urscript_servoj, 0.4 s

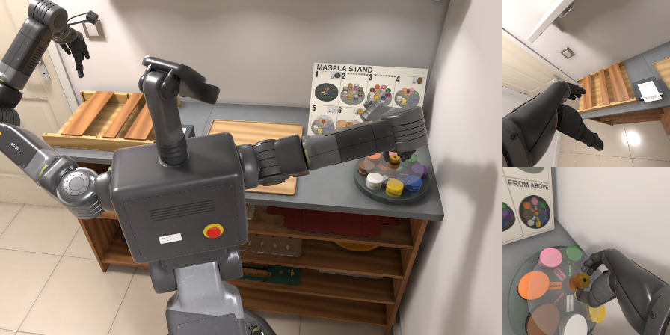R joints 37 109 -66 98 60 -63 104, 233 -711 108, -1 0 -100, -6 -100 0, 37, tips 15 20 124, 24 72 125, 6 73 125, -10 41 61, -22 40 56. L joints 112 45 -65 90 79 -102 41, 492 242 466, 1 0 -100, -100 2 -1, 96, tips 15 12 123, 21 -106 124, 4 -106 125, -13 -107 122, -28 -104 102. Torso joints 342. Base. Camera -759 -54 1053, 74 -12 -66, -20 -98 -5
servoj([0.6439, 1.8968, -1.1522, 1.7177, 1.0535, -1.1079, 1.8094]) # right
rq_move(157) # right
set_thumb([0.015, 0.020, 0.124]) # right
set_index([0.024, 0.072, 0.125]) # right
set_middle([0.006, 0.073, 0.125]) # right
set_ring([-0.010, 0.041, 0.061]) # right
set_little([-0.022, 0.040, 0.056]) # right
servoj([1.9471, 0.7845, -1.1370, 1.5726, 1.3754, -1.7862, 0.7088]) # left
rq_move(0) # left
set_thumb([0.015, 0.012, 0.123]) # left
set_index([0.021, -0.106, 0.124]) # left
set_middle([0.004, -0.106, 0.125]) # left
set_ring([-0.013, -0.107, 0.122]) # left
set_little([-0.028, -0.104, 0.102]) # left
set_torso([0.342])
set_base([0.000, 0.000, 0.0000])

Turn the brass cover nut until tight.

servoj([0.6478, 2.0379, -1.3259, 1.7253, 1.1356, -0.4970, 1.2143]) # right
set_middle([0.006, 0.072, 0.125]) # right
set_ring([-0.010, 0.041, 0.063]) # right
set_little([-0.021, 0.039, 0.059]) # right
servoj([1.9458, 0.7838, -1.1378, 1.5739, 1.3744, -1.7852, 0.7100]) # left
set_base([0.000, 0.000, -0.0001])
